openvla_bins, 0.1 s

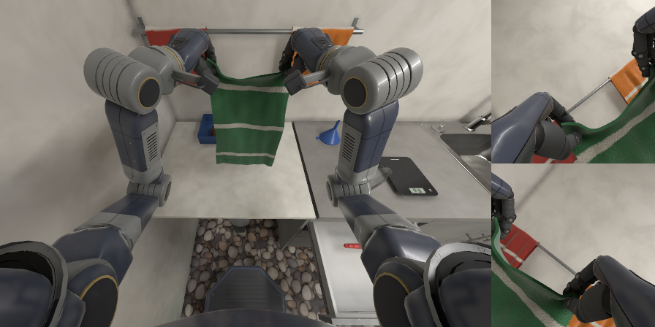R 101 -239 409, -21 -10 97, -21 -97 -14, 0, tips 14 39 124, 23 51 126, 5 51 125, -12 47 122, -28 49 109. L -84 -239 411, 21 -10 97, -21 97 14, 0, tips 16 -42 122, 16 -56 126, 4 -53 124, -12 -49 122, -28 -51 109. Base. Head 0 52. Camera 943, 0 -61 -79

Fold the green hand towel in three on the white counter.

128 128 128 128 128 128 0 128 128 128 128 128 128 128 128 128 128 128 128 128 128 128 128 128 128 128 128 128 0 128 128 128 128 128 128 128 128 128 128 128 128 128 128 128 128 128 128 128 128
